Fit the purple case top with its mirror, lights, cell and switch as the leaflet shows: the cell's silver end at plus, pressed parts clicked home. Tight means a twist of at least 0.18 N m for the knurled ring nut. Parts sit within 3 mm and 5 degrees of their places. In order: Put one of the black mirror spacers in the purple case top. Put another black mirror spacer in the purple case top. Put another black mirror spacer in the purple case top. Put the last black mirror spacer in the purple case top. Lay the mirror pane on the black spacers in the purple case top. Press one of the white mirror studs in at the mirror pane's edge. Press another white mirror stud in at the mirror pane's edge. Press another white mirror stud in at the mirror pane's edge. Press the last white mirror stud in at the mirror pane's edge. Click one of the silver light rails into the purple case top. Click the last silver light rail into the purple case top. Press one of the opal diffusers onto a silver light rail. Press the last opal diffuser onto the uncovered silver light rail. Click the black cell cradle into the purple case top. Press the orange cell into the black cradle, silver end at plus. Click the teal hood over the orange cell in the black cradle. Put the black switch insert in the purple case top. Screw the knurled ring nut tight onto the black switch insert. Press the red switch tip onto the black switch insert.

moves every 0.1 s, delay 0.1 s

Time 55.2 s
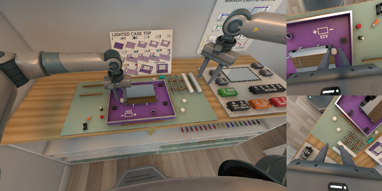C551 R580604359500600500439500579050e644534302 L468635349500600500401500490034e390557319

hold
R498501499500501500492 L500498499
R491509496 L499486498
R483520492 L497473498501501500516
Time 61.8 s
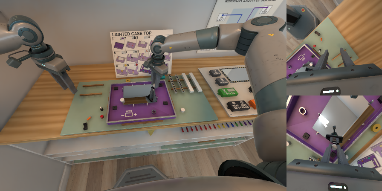C551 R519633377500600500441500581023e593542343 L411604341500600500410500543050e350541282

hold
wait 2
R501503499
R501505499
R501508499
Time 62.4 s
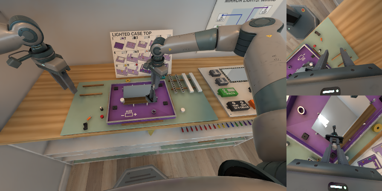C551 R519635377501600500441500581023e593543343 L411604341500600500410500543050e350541282

R501510499
hold
hold
R501502499
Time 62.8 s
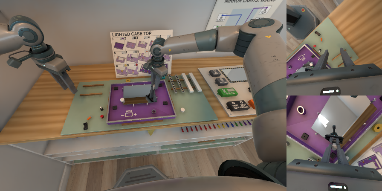C551 R519636377500600501441500581023e593544344 L411604342500600500410500543050e350541283

R501496499
R501495499
hold
hold
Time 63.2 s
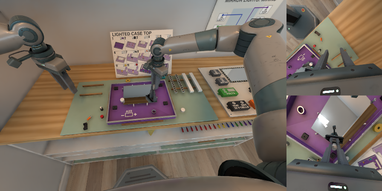C551 R519636376500600500441500581023e593543343 L411604341500600500410500543050e350541282

hold
hold
hold
R500497500500500500511
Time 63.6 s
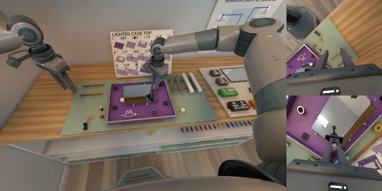C551 R519635376501600500441500581023e593543343 L411604341500600500410500543050e350541282

hold
hold
R501500498
R501498499
R501487500
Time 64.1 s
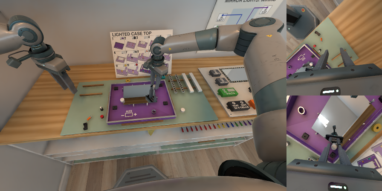C551 R519635377501600500441500581034e593543343 L411604341500600500410500543050e350541282

R501476504500496501508
R502475519500482500500
R503481537500466500500e486496504
R504493549500456500500
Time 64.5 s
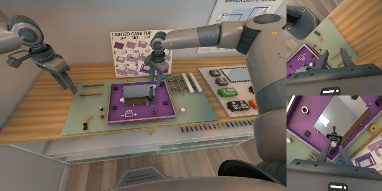C551 R519629379500600500436500577042e593540343 L411604341500600500410500543050e350541282

R504503552500454500500
R503519540501464500500
R502533524501477500500
R502537510501489500500
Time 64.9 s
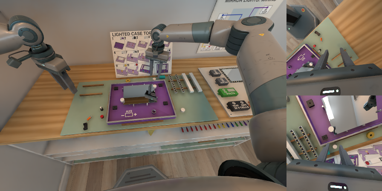C551 R520629396500600499406501534042e586544345 L411604341500600500410500543050e350541282

R501531503
R500519500
hold
R501502499
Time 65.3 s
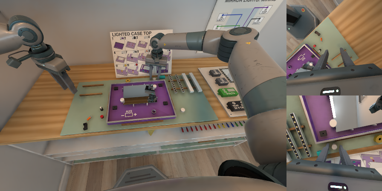C551 R520640399500600499403500524042e583551346 L411604341500600500410500543050e350541281

hold
hold
hold
R500499499500500500460
R500499499500500500460
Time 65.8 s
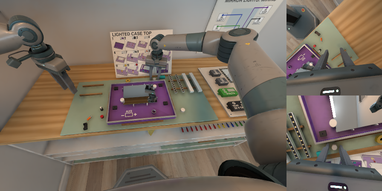C551 R520641399500600500403500525042e584551346 L411604341500600500410500543050e350541282

R501499499500500500469
hold
R501495499
R500484499
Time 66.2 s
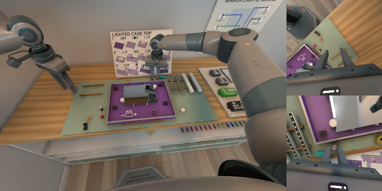C551 R520641399500600500403501525023e583551346 L411604341500600500410500543050e350541282

R498471498
R494461495
R484462490
R468475481e481485503
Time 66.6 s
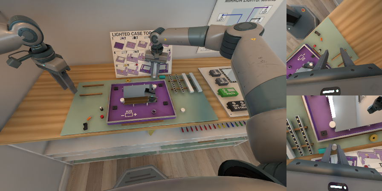C551 R519631399500600500403500525023e584547346 L411604341500600500410500543050e350541282

R455488475e471490505
R448497471
R446499470
R446500469
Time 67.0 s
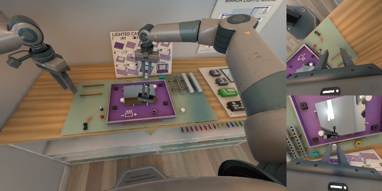C551 R503627390501600500403501525023e576542347 L411604341500600500410500543050e350541282

R447500470
R447500470
R447500470
R448500471
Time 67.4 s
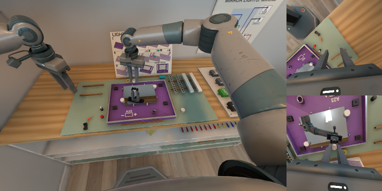C551 R483627380501600500403501525023e562542349 L411604341500600500410500543050e350541282

R455503475e461502498
R470509482
R484512490
R495508496500500501500
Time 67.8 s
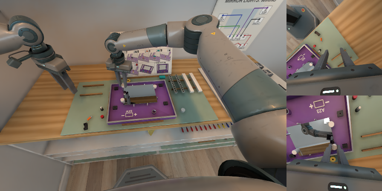C551 R469629372501600500403501525023e549542348 L411604341500600500410500543050e351541282

R499503498
hold
hold
hold
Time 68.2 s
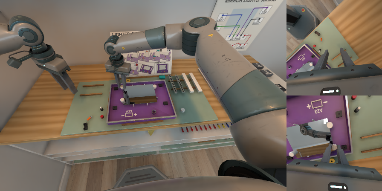C551 R467631371500600500403500525023e547544348 L411604341500600500410500543050e351541282

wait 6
R502499499
hold
hold
hold
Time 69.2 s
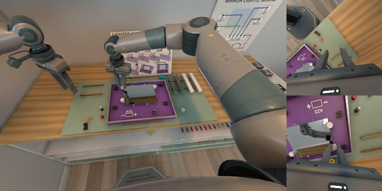C551 R467631371500600500403500525023e548544348 L411604341500600500410500543050e351541282

R501503500
R501507500
R501511500
R501511500
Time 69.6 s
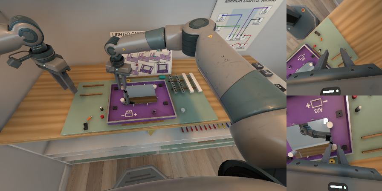C551 R467632371500600500403500525023e547545348 L411604341500600500410500543050e351541282

R501507499
hold
hold
hold
hold
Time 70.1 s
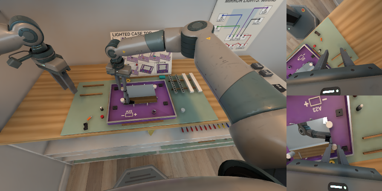C551 R467635371500600500403500525023e547547348 L411604341500600500410500543050e351541282

R501502499
R501505499
R501507499
R502509499
R502510499
R502508499
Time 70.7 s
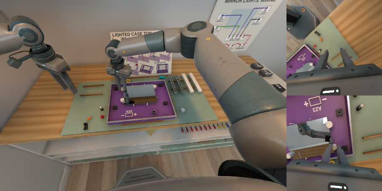C551 R467636372500600500403500525023e547547349 L411604342500600500410500543050e350541282

R502502499
R502497499
R502496499
hold
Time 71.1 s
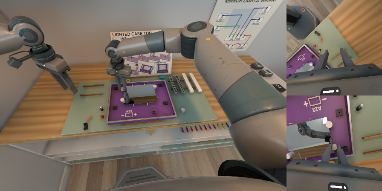C551 R467636372500600500403500525023e547547349 L411604342500600500410500543050e351541282

hold
hold
hold
hold
R501495499500500500511
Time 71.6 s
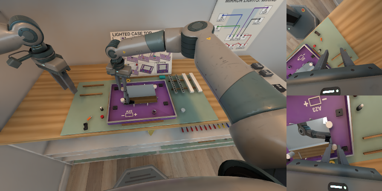C551 R467636371500600500403500525023e547547348 L411604341500600500410500543050e351541282

hold
R501496499
hold
R501498499
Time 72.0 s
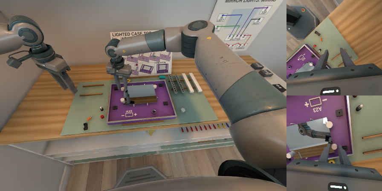C551 R467635371500600500403500525034e547546348 L411604341500600500410500543050e351541282

R502487499
R506475497500500500508
R522473491
R540479483
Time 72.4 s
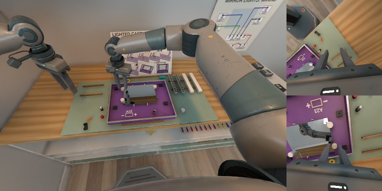C551 R468631371500600500403500525034e548544348 L411604341500600500410500543050e351541282

R555489478
R561495476500500500500e557490497
R562500474e558492494
R562500474e559494491
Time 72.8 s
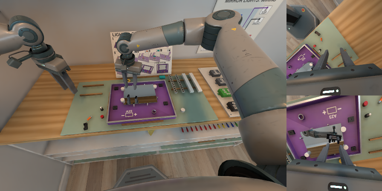C551 R484626365500600501403500525042e566539348 L411604341500600500410500543050e350541282

R562500474e560497488
R563500474e559498485
R563500474
R563501474
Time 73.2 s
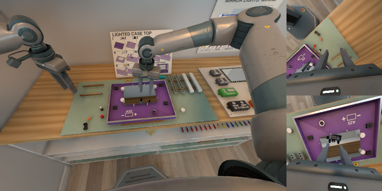C551 R506626356500600501403500525042e588536344 L411604341500600500410500543050e350541282

R562501474
R562501474
R562500474e557502467
R562501474e556502463
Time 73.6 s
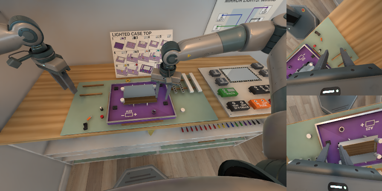C551 R528626347500600501403499525042e610537335 L411604341500600500410500543050e350541282

R561502474e555505459
R558506476e551510458
R543520482e535517470
R526534488e519520485
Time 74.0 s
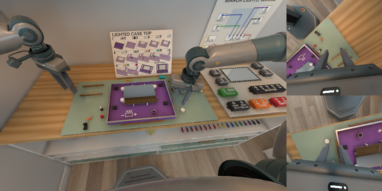C551 R550627338500600501403499525042e631539320 L411604342500600500410500543050e350541282

R511537494e503520499
R504530498e497515504
R501517499
hold
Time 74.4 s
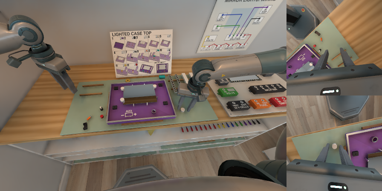C551 R557639335500600500403500525042e636545316 L411604342500600500410500543050e350541282

hold
hold
hold
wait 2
R499499499
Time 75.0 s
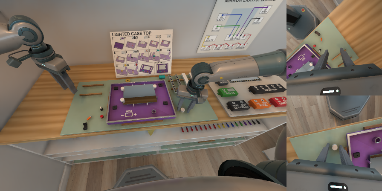C551 R557641335500600500403500525042e636546316 L411604342500600500410500543050e350541282

hold
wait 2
R499500500
R498500501500500500460
R498499501500500500460
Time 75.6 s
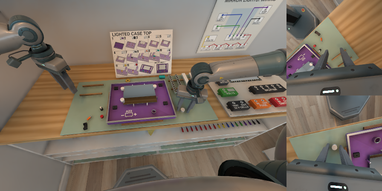C551 R557641335500600500403500525042e635546317 L411604342500600500410500543050e350541282

R499499500500500500472
R500499499
R500497499
R500486499
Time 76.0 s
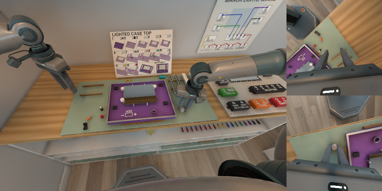C551 R556641336500600500403500525023e635546317 L411604342500600500410500543050e350541282

R499474499
R494463502
R485461507
R470472515e472481524
